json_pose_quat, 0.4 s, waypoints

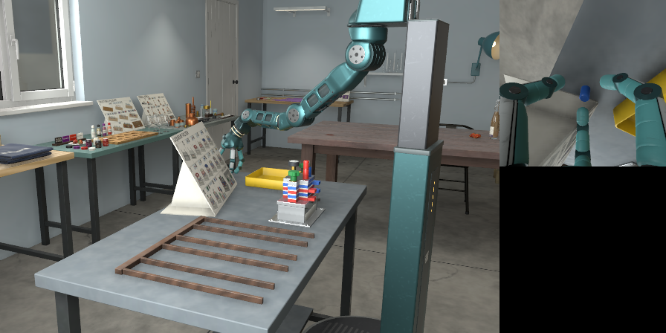R 663 -66 852, 1 17 -99, -99 -15 -4, 54, tips 0 -35 152, 30 17 152, -31 18 152. Base. Camera -424 1592 1316, 50 -84 -22, -86 -51 1
{"arm": {"position": [0.663, -0.066, 0.852], "rotation": [0.070, -0.758, 0.647, 0.051], "gripper": 0.054, "thumb": [0.000, -0.035, 0.152], "index": [0.030, 0.017, 0.152], "middle": [-0.031, 0.018, 0.152]}, "base": [0.000, 0.000, 0.000]}

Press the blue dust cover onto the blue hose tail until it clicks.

{"arm": {"position": [0.656, -0.053, 0.851], "rotation": [0.070, -0.758, 0.647, 0.049], "thumb": [0.000, -0.036, 0.152], "index": [0.030, 0.018, 0.152], "middle": [-0.030, 0.017, 0.153]}}
